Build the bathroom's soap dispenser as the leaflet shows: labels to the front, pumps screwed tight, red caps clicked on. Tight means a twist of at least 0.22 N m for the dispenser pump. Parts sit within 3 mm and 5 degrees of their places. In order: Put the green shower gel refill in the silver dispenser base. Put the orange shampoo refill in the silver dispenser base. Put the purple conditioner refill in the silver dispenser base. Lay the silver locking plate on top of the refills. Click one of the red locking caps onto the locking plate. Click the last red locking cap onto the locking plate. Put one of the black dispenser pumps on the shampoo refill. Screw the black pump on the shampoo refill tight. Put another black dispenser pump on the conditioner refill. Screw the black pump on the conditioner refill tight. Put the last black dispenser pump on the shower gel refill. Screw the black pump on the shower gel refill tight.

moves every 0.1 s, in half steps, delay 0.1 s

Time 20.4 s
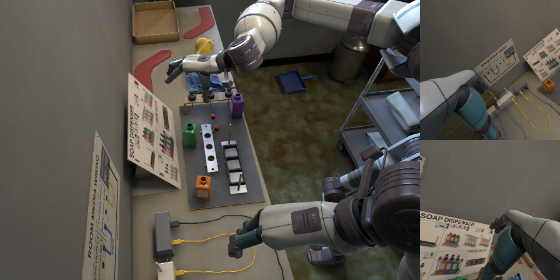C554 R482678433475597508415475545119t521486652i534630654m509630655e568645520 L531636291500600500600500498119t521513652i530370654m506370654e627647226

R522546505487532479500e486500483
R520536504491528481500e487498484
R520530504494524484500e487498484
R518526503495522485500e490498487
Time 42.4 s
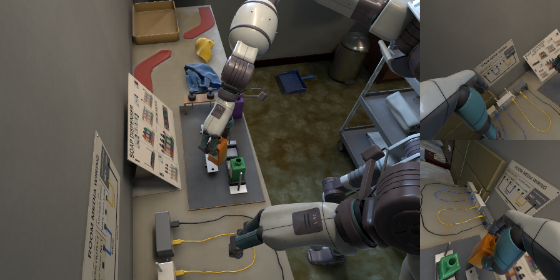C554 R508704396500600500433500426044t522526653i534590654m509590654e567618519 L531637290500600500600500498119t521513652i530370654m506370654e628647226

R555494600502580501500e558522564
R553510585501570498500e544518545
R541526567503556499500e528520527
R525556543503536499500e511534511
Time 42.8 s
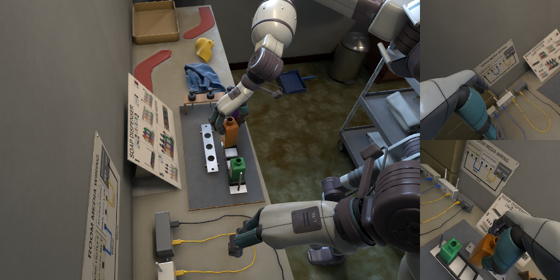C554 R520704418500600498403499474044t522526653i534590654m509590654e580627535 L531636291500600500600500498119t521513652i530370654m506370654e627647226

R510576522503518499500e498542499
R503588508503506497500e488542488
R502582501e487540486
R500566500e491534490
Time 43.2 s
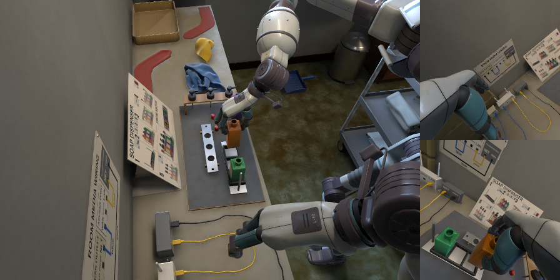C554 R522719422500600500401500487044t522526653i534590654m509590654e579635534 L531636291500600500600500498119t521513652i530370654m506370654e627647226

R503546499e496526494
R500522500e499512497
Re500504500
R502502501
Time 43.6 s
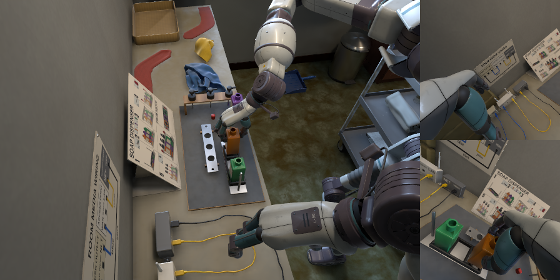C554 R522728422500600500401500487044t522526653i534590654m509590654e579639533 L531636291500600500600500498119t521513652i530370654m506370654e627647226

hold
hold
R499500502
R498502504499500502500
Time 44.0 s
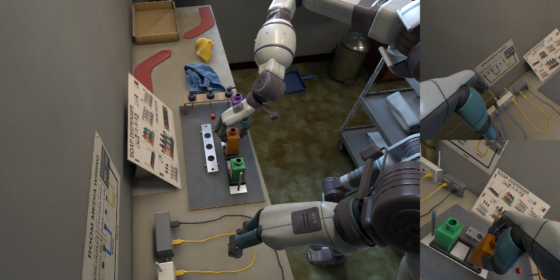C554 R522728422500600500401500486044t522526653i534590654m509590654e579639533 L531636291500600500600500498119t521513652i530370654m506370654e627647226

R497504503
R497508503497498501500
R497514503
R499520502
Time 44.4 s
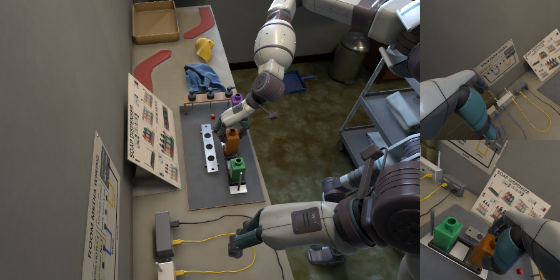C554 R521730423499600499401499486044t522526653i534590654m509590654e579640534 L531636291500600500600500498119t521513652i530370654m506370654e627647226

R500518500
R500520500e497506497
R499518502e497504497
hold
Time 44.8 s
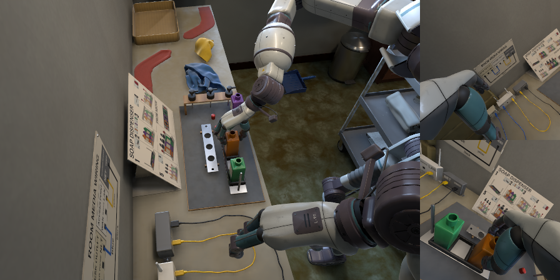C554 R521734423499600499401499486044t522526653i534590654m509590654e579642533 L531636291500600500600500498119t521513652i530370654m506370654e627647226

hold
hold
hold
R498506499
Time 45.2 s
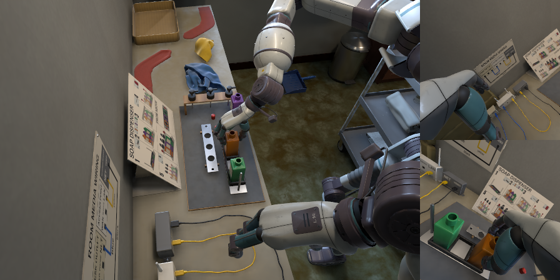C554 R521733423499600499401499486044t522526653i534590654m509590654e579642533 L531636291500600500600500498119t521513652i530370654m506370654e627647226

R498514499
R500518500
R500514500
R499510502
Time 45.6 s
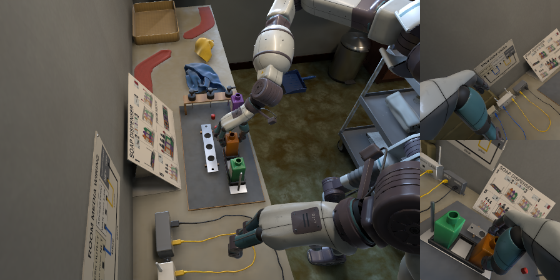C554 R521736422499600499401499486044t522526653i534590654m509590654e579643533 L531636291500600500600500498119t521513652i530370654m506370654e627647226

R499510502
hold
hold
R499502502
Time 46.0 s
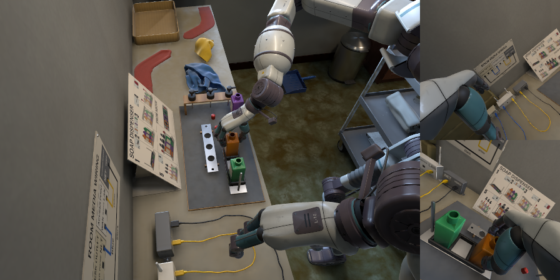C554 R521736422499600499401499486044t522526653i534590654m509590654e579644533 L531636291500600500600500498119t521513652i530370654m506370654e627647226

R499492502
R497480501
R498468499e501478503
R500466500e501476503
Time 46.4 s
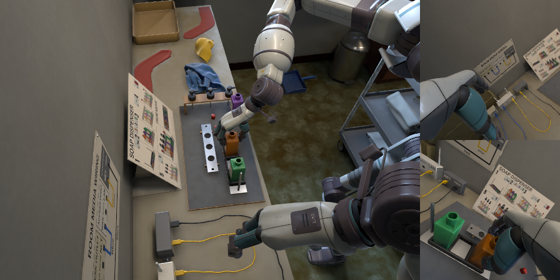C554 R521733423500600499401499486044t522526653i534590654m509590654e579642533 L531636291500600500600500498119t521513652i530370654m506370654e627647226

R500470500e501482503
Re501494503
R500494500
hold
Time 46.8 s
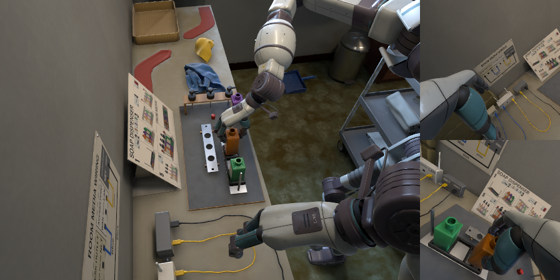C554 R521729423499600499401499486044t522526653i534590654m509590654e580640534 L531636291500600500600500498119t521513652i530370654m506370654e627647226

hold
Rt501530493i498485497m500486496
hold
hold
hold
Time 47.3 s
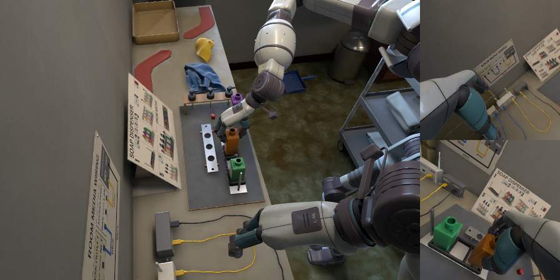C554 R521729423499600499401499486044t521526653i534590654m509590654e580640534 L531636291500600500600500498119t521513652i530370654m506370654e627647226

R500502500
R500508500502498501500
R500514500
R500518500
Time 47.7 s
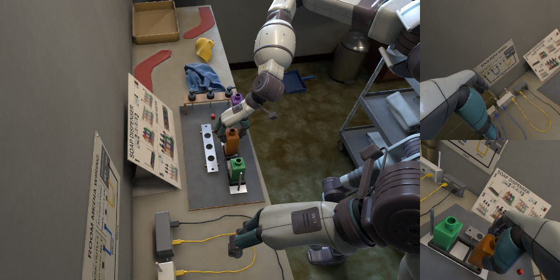C554 R521730423499600499401499485044t521526653i534590654m509590654e580640534 L531636291500600500600500498119t521513652i530370654m506370654e627647226

R502522501
hold
R499522502
hold
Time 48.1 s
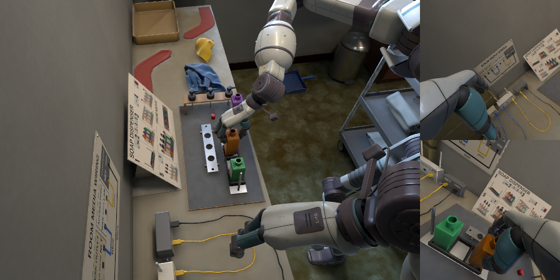C554 R521730422498600500401498485044t521526653i534590654m509590654e579641534 L532636290500600500600500498119t521513652i530370654m506370654e627647226

hold
hold
R499514502
R499506502
R499498502
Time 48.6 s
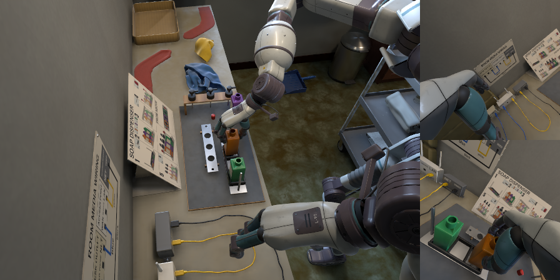C554 R521730423499600500401499485044t521526653i534590654m509590654e580641534 L531636290500600500600500498119t521513652i530370654m506370654e627647226

R499490502e501490503
R502490501e500490500
Re500492500
hold
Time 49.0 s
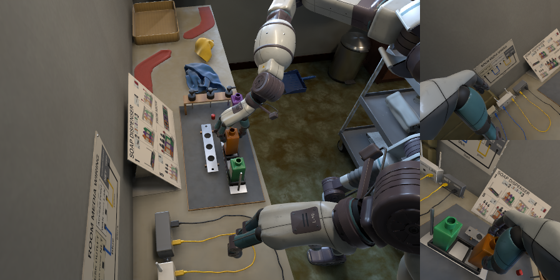C554 R521729423499600500401499485044t521526653i534590654m509590654e580640534 L531636291500600500600500498119t521513652i530370654m506370654e627647226

hold
hold
hold
hold
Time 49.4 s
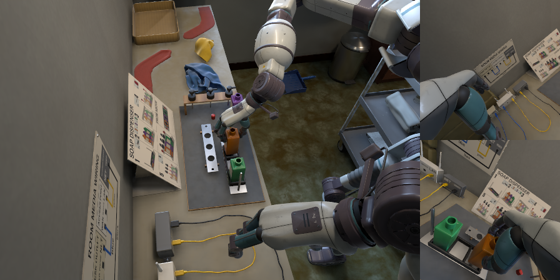C554 R521729423499600500401499485044t521526653i534590654m509590654e580640534 L531636291500600500600500498119t521513652i530370654m506370654e627647226

R500500500
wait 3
R500500500498500499500
R500502500498502499500
R500510500
R499516497498502499500
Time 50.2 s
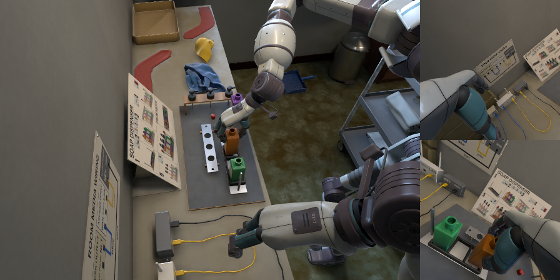C554 R521730423499600499401499486044t521526653i534590654m509590654e580640534 L531636291500600500600500498119t521513652i530370654m506370654e627647226

R498518499
R500524500t504530492
hold
hold
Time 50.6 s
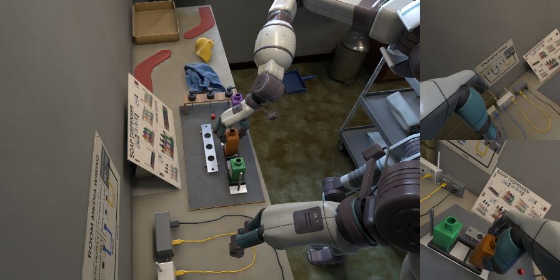C554 R521730423499600498401499486044t520525653i534589654m509590654e580641534 L532636291500600500600500498119t521513652i530370654m506370654e627647226

hold
hold
hold
R499514502
R499506502
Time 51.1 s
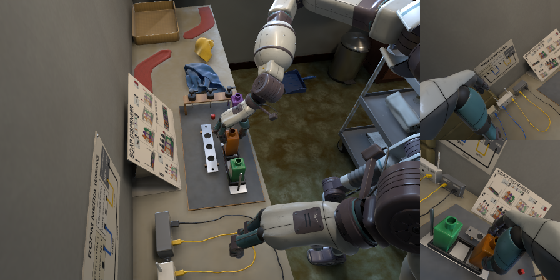C554 R521730422499600498401499486044t520525653i534589654m509590654e580641534 L531636291500600500600500498119t521513652i530370654m506370654e627647226

R500498500e498494499
R500492500500500500500e498490499
R500492500
hold
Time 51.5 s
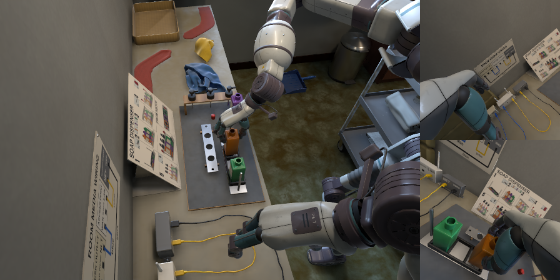C554 R521730423499600498401499486044t521525653i534590654m509590654e580640534 L531637291500600500600500498119t521513652i530370654m506370654e627647226

hold
hold
hold
R501500498
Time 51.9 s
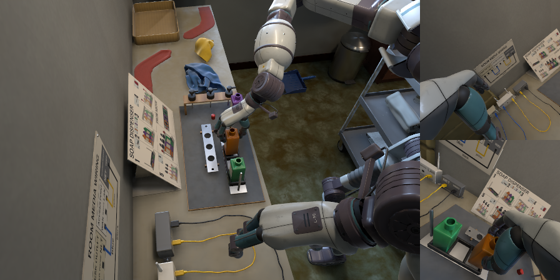C554 R521729423499600498401499486044t521525653i534590654m509590654e580640534 L531636291500600500600500498119t521513652i530370654m506370654e627647226

R503502499
R504508500501500498500
R504514502
R502516501
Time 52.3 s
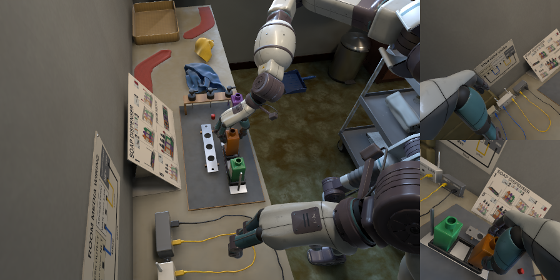C554 R521731423500600499401500486044t521525653i534590654m509590654e580641534 L531636291500600500600500498119t521513652i530370654m506370654e627647226

R500516500
hold
Rt502530492
hold
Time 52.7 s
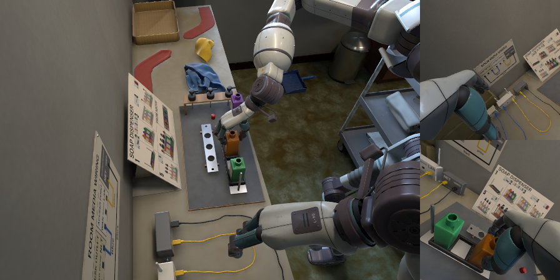C554 R521733423500600499401500486044t521525653i534590654m509590654e579642533 L531636291500600500600500498119t521513652i530370654m506370654e627647226

hold
R500508500
R500514500
R500518500
R500516500e497504497
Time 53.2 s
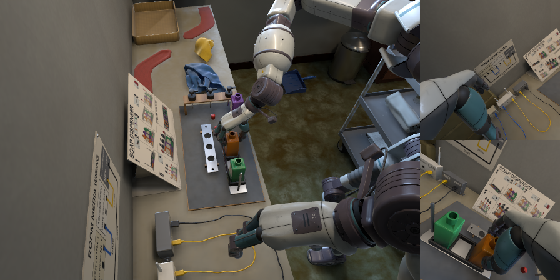C554 R521735423500600499401500486044t521525653i534590654m509590654e579644533 L531636291500600500600500498119t521513652i530370654m506370654e627647226

hold
hold
hold
hold
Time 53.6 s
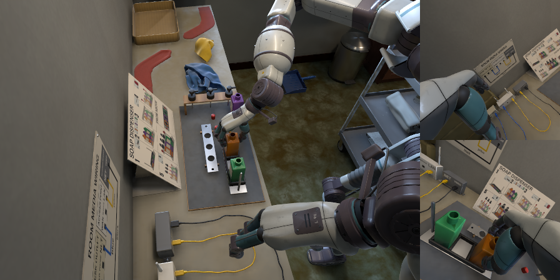C554 R522736422499600498401499486044t521525653i534589654m509590654e579643533 L531636290500600500600500498119t521513652i530370654m506370654e627647226

hold
R499510502t501515497i499493499m500493498
Rt499500500i500499500m500499500
Rt500499500i500501500m500501500
hold
Rt500501500i500501500m500501500
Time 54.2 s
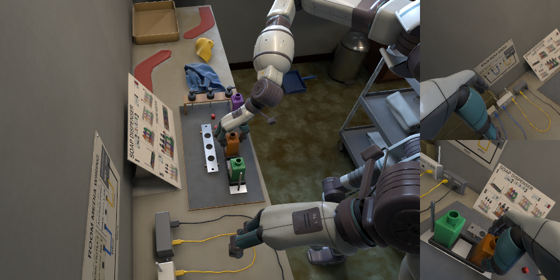C554 R521737423500600499401500486048t521523653i534591654m509591654e579644533 L531637291500600500600500498119t521513652i530370654m506370654e627647226

Rt500499500i500501500m500501500
Rt500496500i500505500m500505500
Rt500493500i500508500m500508500
Rt500495500i500506500m500506500
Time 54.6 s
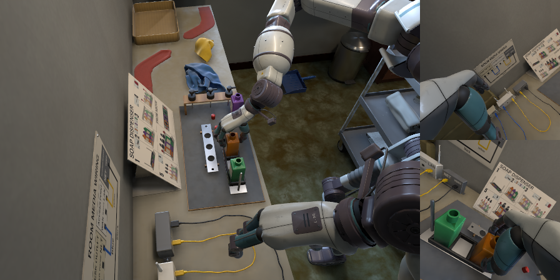C554 R521737423500600499401500486055t521519653i534595654m509596654e579644533 L531636291500600500600500498119t521513652i530370654m506370654e627647226

hold
Rt501500500
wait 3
R500488500
R502472501
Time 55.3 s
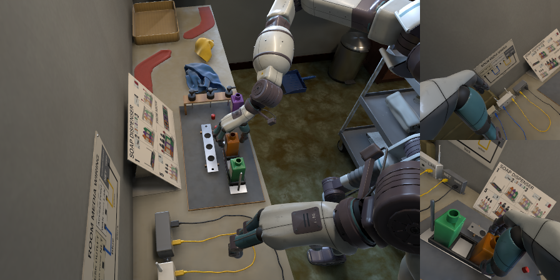C554 R521737423500600499401500486061t521517653i534598654m509599654e579644533 L531636291500600500600500498119t521513652i530370654m506370654e627647226

R501446507
R503432519e519458521
R505434544e540454539
R509450571t500499500i500502500m500502500e564464553
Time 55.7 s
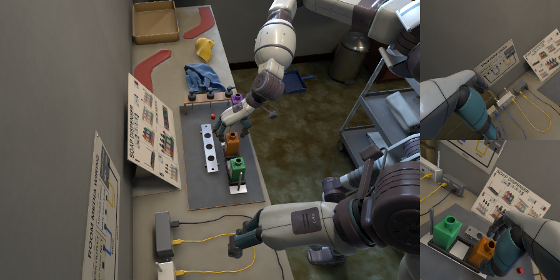C554 R522726425500600499401499486061t522517653i534598654m509599654e583636538 L531636290500600500600500498119t521513652i530370654m506370654e627647226

R516472596501502498500t500498500i500503500m500503500e588478568
R516482611e603484570
R518490616500502500500t500498500e611486567
R518490616502502501500
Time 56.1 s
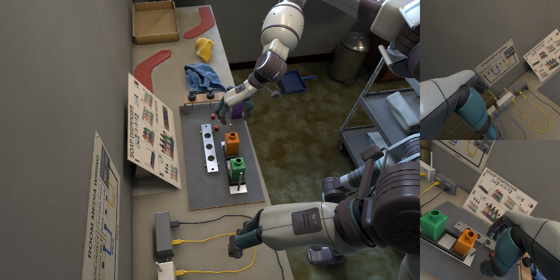C554 R525720445500600499401500487065t521516653i534601654m509601654e603633551 L531636291500600500600500498119t521513652i530370654m506370654e627647226

R516488616
R515490613501502498500
R515498602
R512504583500502500500
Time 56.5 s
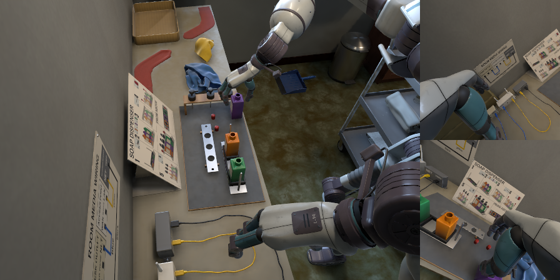C554 R528718465500600500401500488066t521515653i534601654m509601654e621632559 L531636291500600500600500498119t521513652i530370654m506370654e627647226

R507510555
R503512529
hold
hold
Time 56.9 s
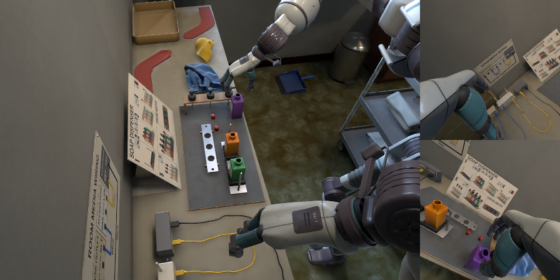C554 R530720478500600499401500488066t521515653i534601654m509601654e633633563 L531636291500600500600500498119t521513652i530370654m506370654e627647226

R500500500
hold
hold
hold
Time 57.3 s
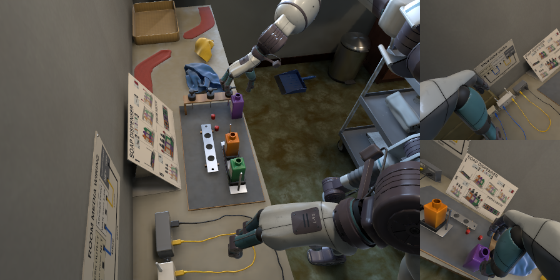C554 R530720478500600500401500489066t521515653i534601654m509601654e633633563 L531636291500600500600500498119t521513652i530370654m506370654e627647226

R500508500500496500500t500499500i500502500m500501500
R499520502500492500500t500497500i500503500m500503500
R499542502500492500500e488498497
R499558502500492500500t500502500i500498500m500498500e481504494
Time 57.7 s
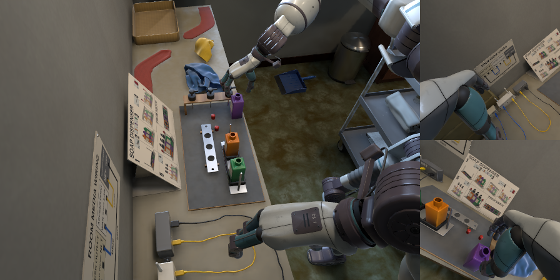C554 R530722478500600500401500486068t521514653i534602654m509602654e633634563 L531636291500600500600500498119t521513652i530370654m506370654e627647226

R500568500t500504500m500498500
R500570500t501512500i499494500m500495500
R500554500t500501500i500498500m500499500
R500536500t500505500i500497500m500497500
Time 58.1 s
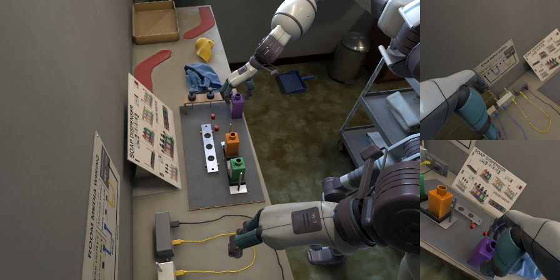C554 R529734478500600500402500482063t522517653i534600654m509601654e629635561 L531636291500600500600500498119t521513652i530370654m506370654e627647226

R502518501t499496500i500501500m500500501
hold
R500500500m500501500
Rt500502500i500498500m500498499
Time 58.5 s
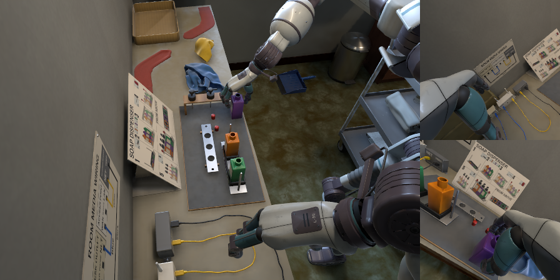C554 R530739479500600500402500483062t521517653i534599654m509600655e627637561 L531636291500600500600500498119t521513652i530370654m506370654e627647226

Rt500505500i500495500m500494499
Rm500495500
Rt500504500i500495500m500495500
Rt500504500i500495500m500496500
